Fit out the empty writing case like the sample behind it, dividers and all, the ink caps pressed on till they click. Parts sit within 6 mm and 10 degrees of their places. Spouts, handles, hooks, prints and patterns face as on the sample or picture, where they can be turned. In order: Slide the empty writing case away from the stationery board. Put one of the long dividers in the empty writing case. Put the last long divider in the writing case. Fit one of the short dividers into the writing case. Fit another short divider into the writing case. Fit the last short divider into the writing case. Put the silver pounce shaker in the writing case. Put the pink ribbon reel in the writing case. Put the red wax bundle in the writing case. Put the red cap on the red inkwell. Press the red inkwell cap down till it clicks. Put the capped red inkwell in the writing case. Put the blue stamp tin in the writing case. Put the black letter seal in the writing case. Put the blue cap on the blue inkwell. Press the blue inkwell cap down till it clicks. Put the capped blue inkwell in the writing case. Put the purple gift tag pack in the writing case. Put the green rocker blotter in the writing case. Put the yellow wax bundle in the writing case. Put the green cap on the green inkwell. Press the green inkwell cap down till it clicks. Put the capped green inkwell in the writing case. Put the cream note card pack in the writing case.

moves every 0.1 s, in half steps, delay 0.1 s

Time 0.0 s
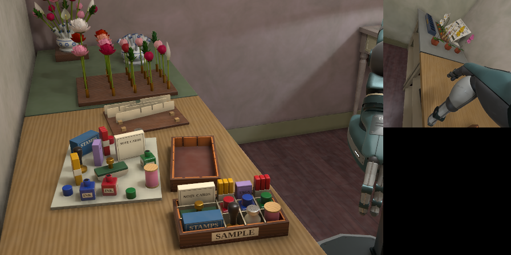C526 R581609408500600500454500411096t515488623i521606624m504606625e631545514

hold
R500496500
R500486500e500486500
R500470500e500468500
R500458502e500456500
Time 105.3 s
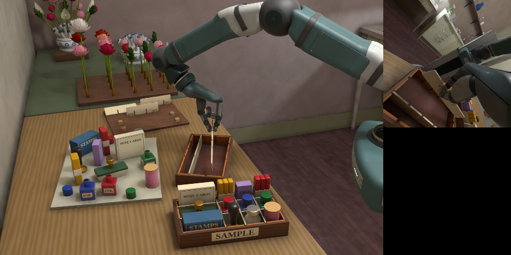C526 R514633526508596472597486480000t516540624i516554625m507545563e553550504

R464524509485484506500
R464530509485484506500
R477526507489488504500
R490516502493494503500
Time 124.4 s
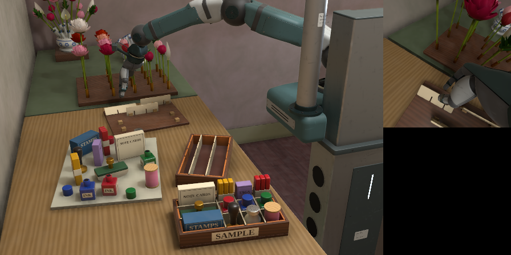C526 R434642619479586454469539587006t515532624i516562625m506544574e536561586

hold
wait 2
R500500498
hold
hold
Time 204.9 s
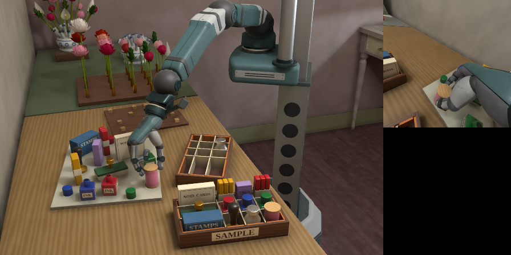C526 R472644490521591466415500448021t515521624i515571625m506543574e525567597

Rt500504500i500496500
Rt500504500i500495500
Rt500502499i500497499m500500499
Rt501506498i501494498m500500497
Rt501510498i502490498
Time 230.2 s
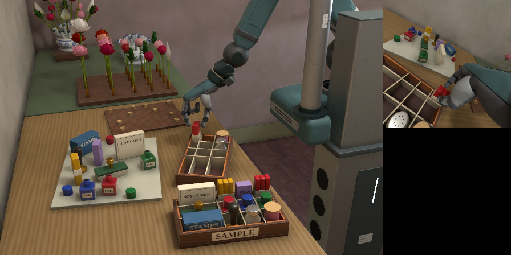C526 R502633541497599485401500517019t515523625i515571625m507544567e584509550

R420482518498508500500m500500505
R397506525498508500500m500500503
R395518525498508502500m500500502
R395522525498508502500m500500502
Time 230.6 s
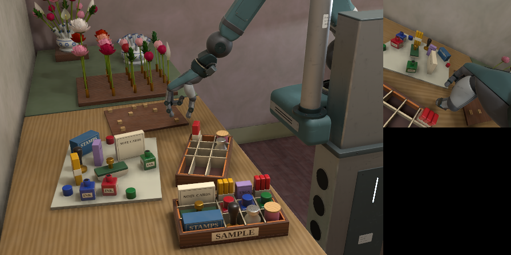C526 R485630545497599484403501522022t515521624i515573626m506543573e572514551

R395522527498508502500m500500501
R395524527497508504500
R395524527497508504500
R395522527498508502500
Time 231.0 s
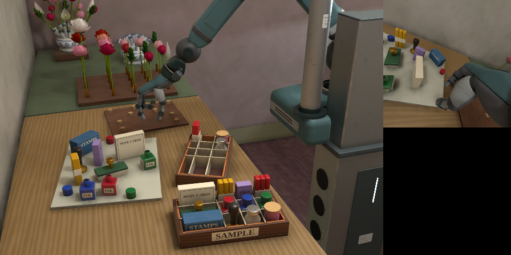C526 R462635550495598482404501528022t515521624i515573626m506543574e556525553

R397522525498506502500
R408520523497506504500
R422520519
R445522514500504502500
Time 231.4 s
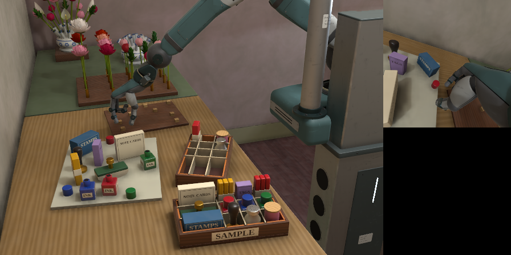C526 R441640555494598481405501532022t515521624i515573626m506543574e544539555

R468522509500502502500
R487514504
hold
hold
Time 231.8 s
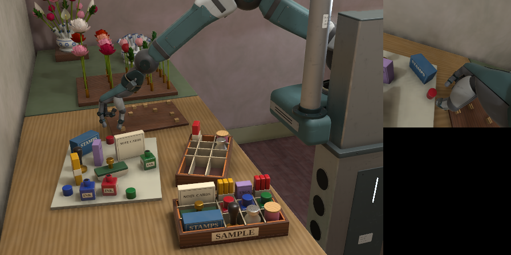C526 R435643557493598480406500533022t515521624i515573626m506543574e540544555

hold
R496512487500498500500
R492524474500496500500
R492532474500496500500
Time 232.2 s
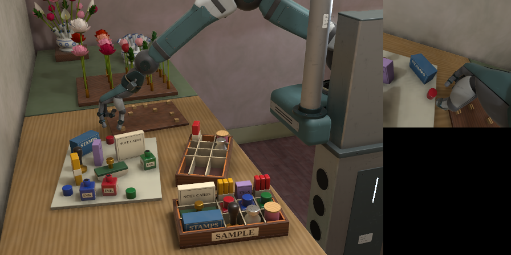C526 R435645555494598480405500532022t515521624i515573626m506543574e539546555

R497532481
R499526492
R500520498
R500512500
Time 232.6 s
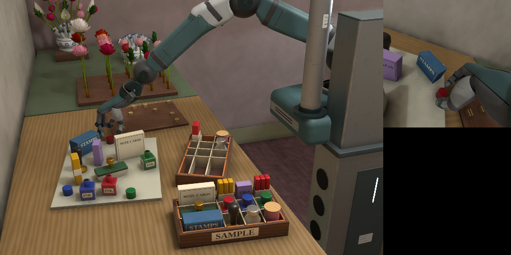C526 R434651552494598480405500531022t515521624i515573626m506543574e537549554

hold
hold
Rt500505500i500495500
hold
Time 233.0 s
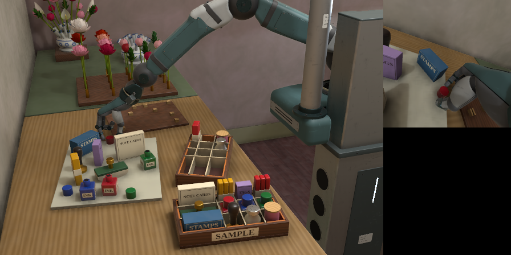C526 R434652552494598480405500531021t515522625i515572626m506543574e537550554

Rt500505500i500494500
Rt500505500i500494500
Rt500504500i500494500
Rt500505500i500494500
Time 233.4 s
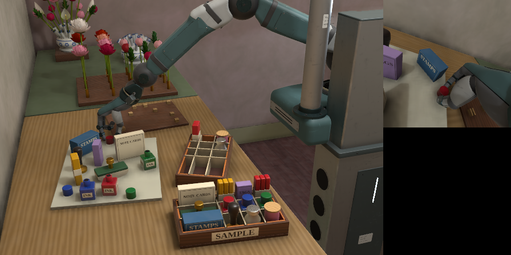C526 R434652552494598480405500531012t515527625i515565626m506543574e537550554

Rt500502499i500497499
Rt500506498i501493498m500500498
Rt501510497i502490497m500500497
Rt501511497m500500497
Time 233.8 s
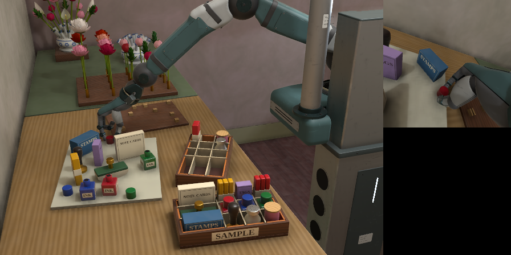C526 R434652552494598480405500531011t515528624i516564626m506543572e537550554

Rt501511497i501489497m500500497
Rm500500497
Rm500500497
Rm500500497
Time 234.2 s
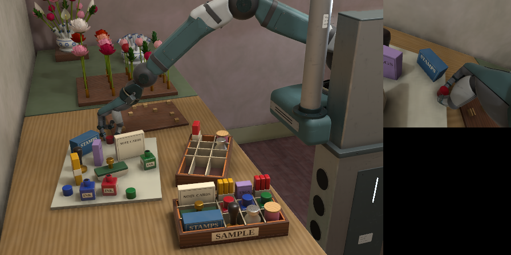C526 R434652552494598480405500531010t515529624i515564626m507544568e537550554

hold
R500496500m500500497
R500472500
R500444500m500500497
R502420498
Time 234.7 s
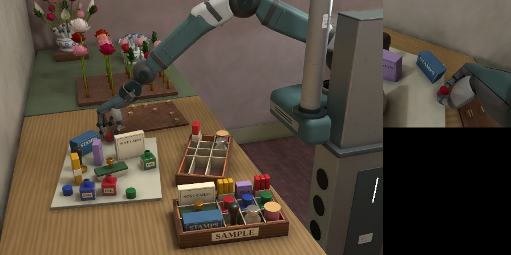C526 R433646552494598480405500531010t515529624i515564626m507544565e539546554

R503408496500498500500
R503404480500496500500m500501499
R506412458500494500500
R512444431500490500500
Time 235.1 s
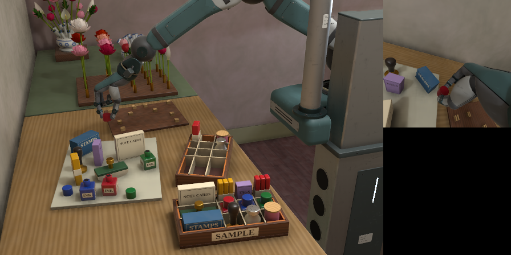C526 R434627548494598480404500529011t515529624i515564626m507544563e545537552

R516478407500486498500
R517502397500484498500
R518514395500482500500
R518520395500482500500
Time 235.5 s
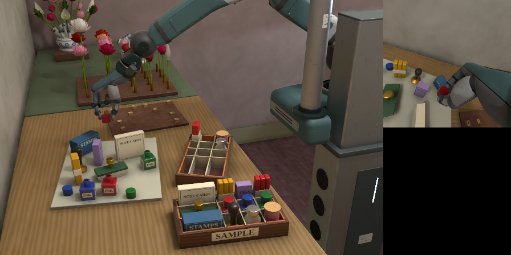C526 R438625527497598480401500517011t515529624i515564626m507545563e547535544

R518520395500484500500
R518520395500484500500
R518520395500484500500
R518520395500484500500
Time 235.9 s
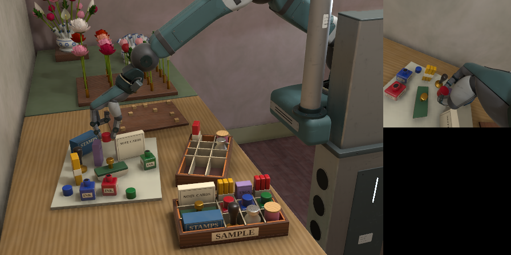C526 R441630505500598480400500504011t515529624i515564626m507545563e546537535

R517518399500484500500
R516516409500486500500
R514516421498488500500
R510518445498492500500
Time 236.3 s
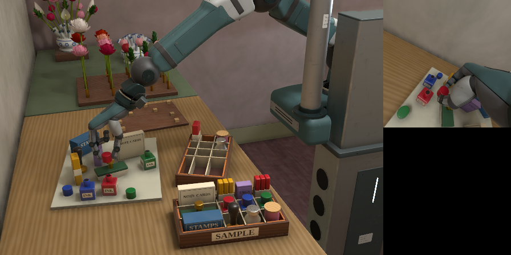C526 R444634486502598480400501494011t515529624i515564626m507545563e546541527

R507522469
R504514486500498502500
hold
hold
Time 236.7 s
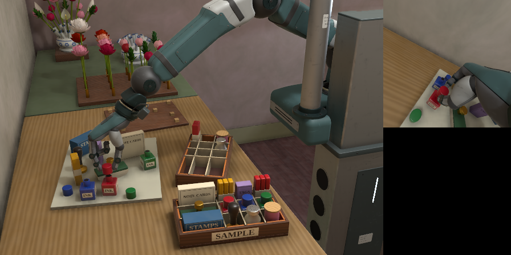C526 R445637482502598479400500492011t515529624i515564626m507545563e545543525

hold
R500500500
R500504502498502500500
R502508502496504499500
R502510502
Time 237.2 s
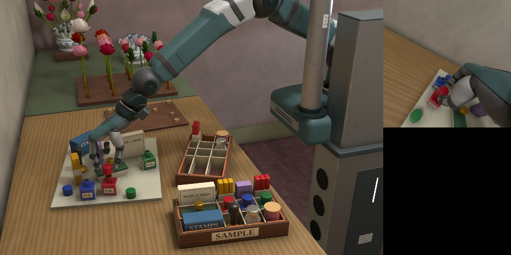C526 R445638482502598478400500493011t515529624i515564626m507545563e545543526

R500508500
R500510500500500500500
R500510500
R500510500
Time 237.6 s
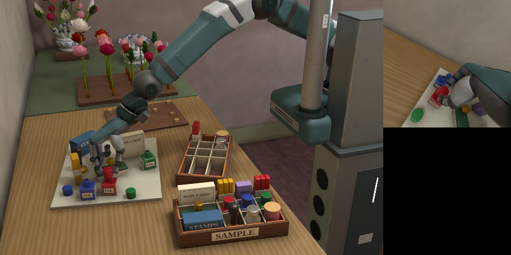C526 R445640482502598478400500494011t515529624i515564626m507545563e544544525

R500508500
R500508500
R500510502
R502510502
